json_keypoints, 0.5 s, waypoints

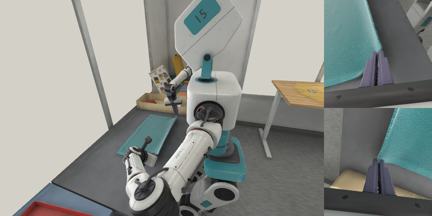R 274 -321 53, -15 -22 -96, 98 6 -17, 3. L 316 138 52, -6 -72 -69, -97 21 -13, 4. Base. Camera 72 692 676, 27 -84 -47, -96 -28 -6
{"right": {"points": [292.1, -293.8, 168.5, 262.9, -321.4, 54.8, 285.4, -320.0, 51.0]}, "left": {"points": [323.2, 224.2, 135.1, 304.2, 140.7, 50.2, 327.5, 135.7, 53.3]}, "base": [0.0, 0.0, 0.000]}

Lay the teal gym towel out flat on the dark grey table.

{"right": {"points": [258.7, -299.4, 147.0, 207.1, -321.4, 36.3, 268.6, -315.9, 24.4]}, "left": {"points": [286.8, 227.8, 110.2, 247.9, 149.4, 22.0, 309.6, 134.8, 31.0]}, "base": [0.0, -0.1, 0.000]}
